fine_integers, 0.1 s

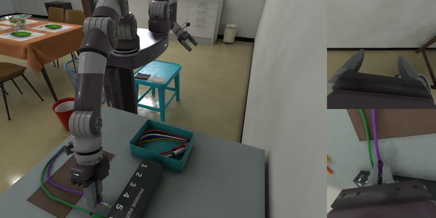R 267 -732 39, 16 -35 -92, 0 93 -36, 12. L 206 462 101, 79 -4 -61, -14 -98 -11, 94. Base. Camera 553 -912 559, -31 74 -59, 92 39 0
26683,-73184,3914,-486,29311,-5384,1230,20623,46193,10148,-27743,2694,-13655,9400,0,0,0

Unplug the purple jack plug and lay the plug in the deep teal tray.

25560,-72721,7250,-492,29389,-5310,43,20716,46224,10093,-27759,2704,-13641,9400,0,0,0
